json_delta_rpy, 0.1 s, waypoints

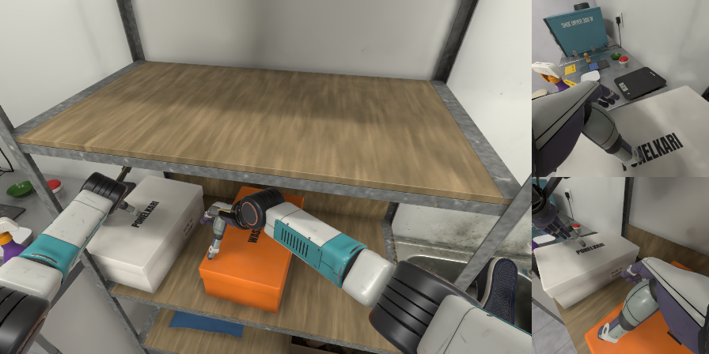R 604 110 149, -16 52 -84, 97 22 -4, 93, tips 15 -10 122, 21 103 119, 4 105 123, -13 105 119, -28 102 98. L 713 362 147, 42 -19 -89, -30 -95 6, 93, tips 15 10 122, 21 -103 119, 4 -105 123, -13 -106 119, -28 -102 98. Camera 113 -5 720, 78 -5 -62, -6 -100 0

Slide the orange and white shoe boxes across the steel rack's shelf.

{"right": {"position": {"x": -0.9, "y": -1.9, "z": -22.7}, "rotation": {"roll": 0.5, "pitch": -0.1, "yaw": -0.1}, "ring": {"ring_x": 0.0, "ring_y": -0.1, "ring_z": 0.0}}, "left": {"position": {"x": 0.4, "y": -2.3, "z": -22.6}, "rotation": {"roll": 0.1, "pitch": 0.0, "yaw": 0.0}}}
